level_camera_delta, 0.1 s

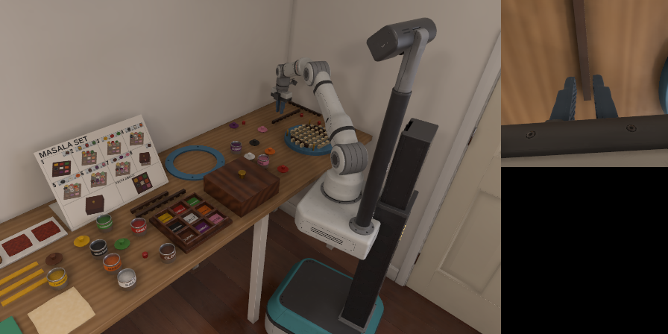R 202 935 1850, -1 100 0, 69 1 -72, 19. Base. Camera 1859, 3 58 81, 100 -5 0

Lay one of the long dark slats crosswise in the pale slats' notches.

R500503500500500500500 B500500500
